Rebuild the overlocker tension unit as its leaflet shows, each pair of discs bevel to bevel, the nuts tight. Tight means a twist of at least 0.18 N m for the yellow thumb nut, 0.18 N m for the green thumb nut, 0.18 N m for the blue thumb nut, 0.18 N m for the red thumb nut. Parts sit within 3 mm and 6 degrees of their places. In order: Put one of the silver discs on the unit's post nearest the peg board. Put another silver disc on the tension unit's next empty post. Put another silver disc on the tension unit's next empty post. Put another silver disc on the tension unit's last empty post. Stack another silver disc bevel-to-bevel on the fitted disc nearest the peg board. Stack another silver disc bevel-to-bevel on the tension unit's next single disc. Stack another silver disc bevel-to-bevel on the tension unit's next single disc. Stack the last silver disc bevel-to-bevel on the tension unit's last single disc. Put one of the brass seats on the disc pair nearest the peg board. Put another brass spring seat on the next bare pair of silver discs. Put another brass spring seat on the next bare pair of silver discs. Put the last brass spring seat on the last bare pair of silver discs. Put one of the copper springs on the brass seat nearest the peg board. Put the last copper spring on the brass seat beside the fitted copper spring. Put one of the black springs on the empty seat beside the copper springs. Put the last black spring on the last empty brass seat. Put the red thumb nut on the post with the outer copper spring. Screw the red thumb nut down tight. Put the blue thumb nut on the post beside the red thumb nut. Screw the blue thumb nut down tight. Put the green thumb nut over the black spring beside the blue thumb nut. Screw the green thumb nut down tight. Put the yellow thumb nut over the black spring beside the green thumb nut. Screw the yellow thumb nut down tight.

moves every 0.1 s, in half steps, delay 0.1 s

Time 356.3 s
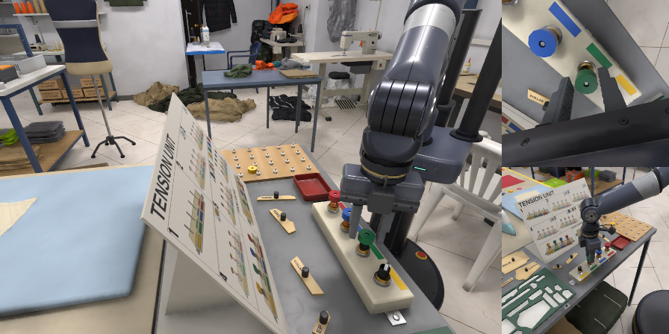C530 R551589339500600499598500479033e591492403

R502498502498390500500
R502498502500392500500
R500498502500388500500
R500498502500390500500
R500498502500390500500
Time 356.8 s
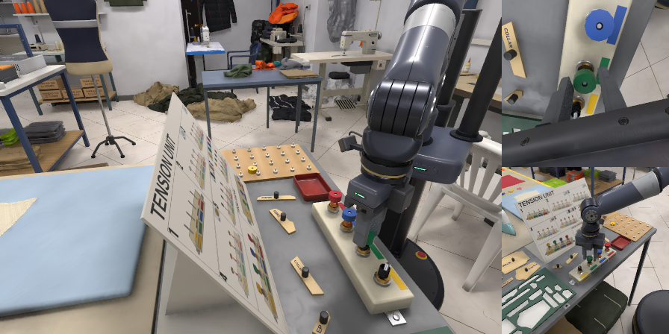C530 R551589339500600499570501571033e591491403

R500498502500390500500
R500498502500390500500
R500498504500390500500
R502498502500388500500
R502498502498390500500
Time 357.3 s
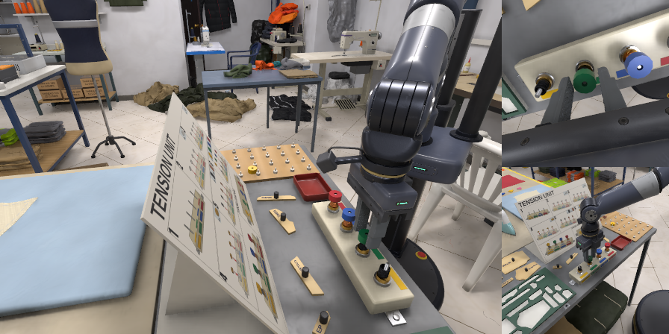C530 R551589339500600499475501597033e591492403

R500498502498390500500
R500498504500392502500
R500498502500390502500
R502498502500390500500
R500498502500390500500
